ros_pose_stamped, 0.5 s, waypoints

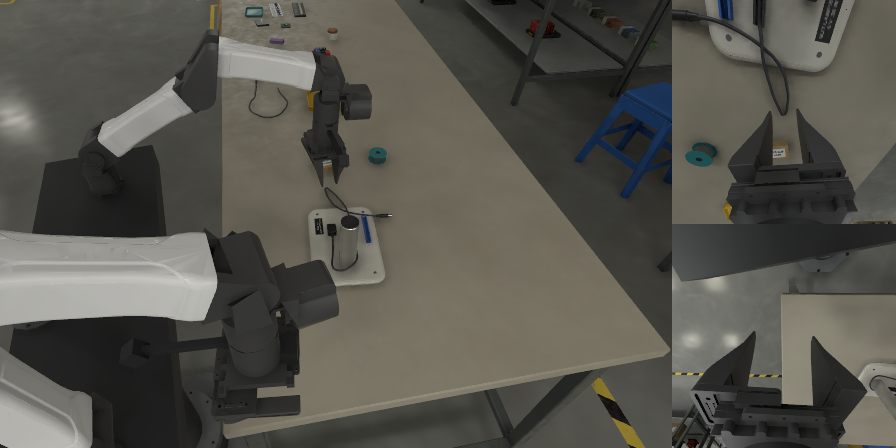R 250 -283 128, -2 -3 -100, 25 97 -3, 75. L 547 176 47, -4 2 -100, -100 -2 4, 33. Camera 296 -540 694, 24 65 -72, 94 -33 2
right_pose: {position: {x: 0.2500, y: -0.2825, z: 0.1285}, orientation: {x: -0.127, y: -0.992, z: 0.016, w: 0.007}}
right_gripper: {position: 0.0750}
left_pose: {position: {x: 0.5468, y: 0.1759, z: 0.0467}, orientation: {x: 0.712, y: -0.701, z: -0.021, w: 0.006}}
left_gripper: {position: 0.0330}

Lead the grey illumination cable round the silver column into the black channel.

right_pose: {position: {x: 0.2505, y: -0.2824, z: 0.1286}, orientation: {x: -0.126, y: -0.992, z: 0.016, w: 0.006}}
left_pose: {position: {x: 0.5517, y: 0.1821, z: 0.0126}, orientation: {x: 0.714, y: -0.700, z: -0.023, w: 0.007}}
left_gripper: {position: 0.0170}
